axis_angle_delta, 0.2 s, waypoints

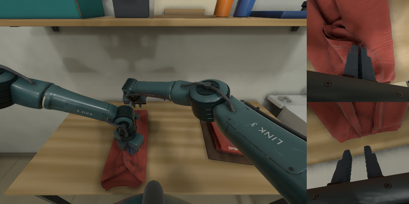R 633 94 892, 50 1 -86, 0 100 1, 23. L 384 95 840, 1 1 -100, -49 -87 -1, 3. Base. Head 0 38. Camera 116 0 1319, 79 0 -62, 0 -100 0

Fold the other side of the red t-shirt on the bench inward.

right position: 0.0 0.0 0.0
left position: 0.0 0.5 0.8; rotation: -0.85 -0.53 -0.06 0.1; gripper: 0.5
base: 0.0 0.0 0.0
